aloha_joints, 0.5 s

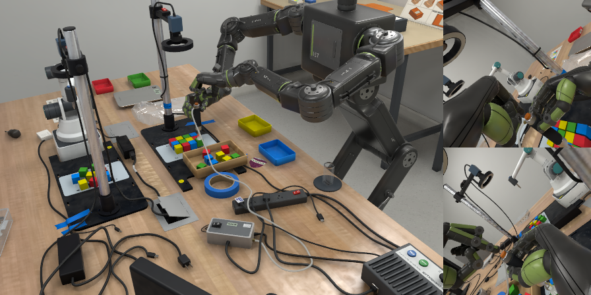R joints 66 59 -107 104 104 39 56, 531 -154 151, 37 93 -2, 93 -37 4, 18, tips 15 28 125, 21 61 125, 4 61 126, -13 60 122, -28 57 109. L joints 76 15 -87 101 15 -50 58, 531 -142 196, 50 -26 -83, -54 65 -53, 0, tips 21 -44 80, 17 -47 124, 6 -44 74, -10 -40 66, -22 -39 60. Torso joints 428. Base. Camera 1064 1195 846, -36 -78 -51, -89 44 -5
[1.321, 0.254, -1.519, 1.754, 0.255, -0.867, 1.013, 0.00, 0.021, -0.044, 0.080, 0.017, -0.047, 0.124, 0.006, -0.044, 0.074, -0.010, -0.040, 0.066, -0.022, -0.039, 0.060, 1.149, 1.031, -1.862, 1.814, 1.807, 0.679, 0.976, 0.19, 0.015, 0.028, 0.125, 0.021, 0.061, 0.125, 0.004, 0.061, 0.126, -0.013, 0.060, 0.122, -0.028, 0.057, 0.109, 0.428, 0.000, 0.000, 0.000]

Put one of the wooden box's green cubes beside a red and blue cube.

[1.277, 0.244, -1.525, 1.730, 0.205, -0.847, 1.019, 0.00, 0.022, -0.044, 0.081, 0.017, -0.048, 0.124, 0.006, -0.044, 0.074, -0.010, -0.040, 0.066, -0.022, -0.038, 0.060, 1.138, 1.022, -1.863, 1.791, 1.783, 0.685, 0.999, 0.03, 0.013, 0.042, 0.121, 0.021, 0.056, 0.124, 0.004, 0.054, 0.123, -0.013, 0.058, 0.121, -0.028, 0.058, 0.109, 0.428, 0.000, 0.000, 0.000]
